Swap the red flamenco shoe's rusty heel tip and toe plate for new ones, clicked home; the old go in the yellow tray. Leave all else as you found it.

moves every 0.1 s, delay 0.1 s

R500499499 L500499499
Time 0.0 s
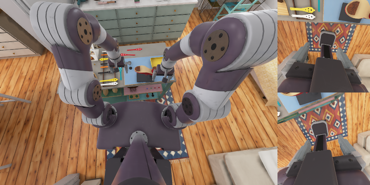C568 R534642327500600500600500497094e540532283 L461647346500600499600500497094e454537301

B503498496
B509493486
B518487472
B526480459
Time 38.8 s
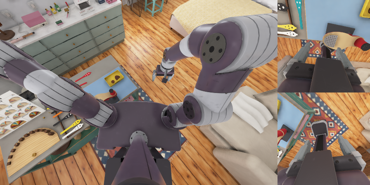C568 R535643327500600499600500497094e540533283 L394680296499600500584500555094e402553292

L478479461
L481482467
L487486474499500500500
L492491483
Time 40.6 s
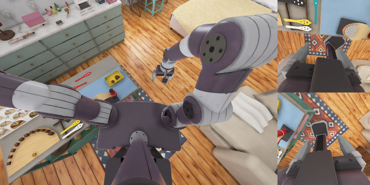C568 R535643327500600500600500497094e541533284 L383669276500600500584500555094e403545273

done
